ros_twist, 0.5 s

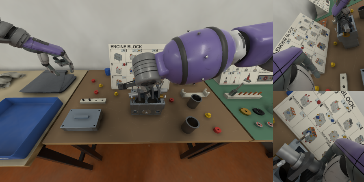R 494 -56 943, 1 -26 -96, 100 6 -1, 9, tips 13 31 124, 16 65 126, 7 45 62, -11 43 55. L 532 323 1041, -1 0 -100, -50 86 0, 24, tips 15 -20 124, 15 -74 126, 6 -44 74, -10 -40 66. Base. Head 0 45. Camera 183 0 1267, 71 0 -71, 0 -100 0

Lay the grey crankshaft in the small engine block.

right_twist: {linear: {x: -0.001, y: 0.006, z: -0.021}, angular: {x: 0.05, y: -0.05, z: -0.27}}
right_gripper: {position: 0.000}
right_thumb: {thumb_x: 0.002, thumb_y: -0.001, thumb_z: -0.001}
right_index: {index_x: 0.000, index_y: 0.000, index_z: 0.000}
right_middle: {middle_x: 0.000, middle_y: 0.000, middle_z: 0.000}
right_ring: {ring_x: 0.000, ring_y: 0.000, ring_z: 0.000}
left_twist: {linear: {x: 0.000, y: 0.000, z: 0.000}, angular: {x: 0.00, y: 0.00, z: 0.00}}
left_gripper: {position: 0.024}
left_thumb: {thumb_x: 0.000, thumb_y: 0.000, thumb_z: 0.000}
left_index: {index_x: 0.000, index_y: 0.000, index_z: 0.000}
left_middle: {middle_x: 0.000, middle_y: 0.000, middle_z: 0.000}
left_ring: {ring_x: 0.000, ring_y: 0.000, ring_z: 0.000}
cmd_vel: {linear: {x: 0.000, y: 0.000}, angular: {z: 0.000}}
head: {pan: 0.00, tilt: 0.00}
